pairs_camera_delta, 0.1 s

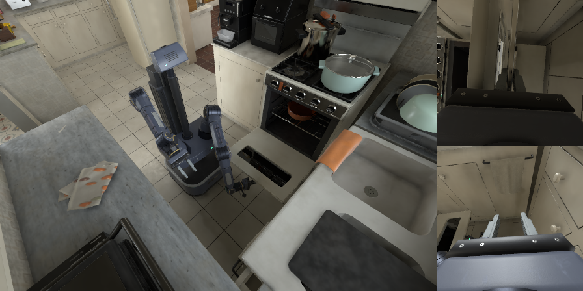R -149 143 1021, 63 78 -3, -72 56 -40, 46. L 302 272 1497, 96 -24 13, 5 63 77, 13. Camera 1665, -6 -63 -77

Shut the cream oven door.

R: position x=+0 y=+0 z=+0 | L: position x=+0 y=-2 z=-3 rotation rx=+0.4 ry=+0.2 rz=-0.2 grip=-13
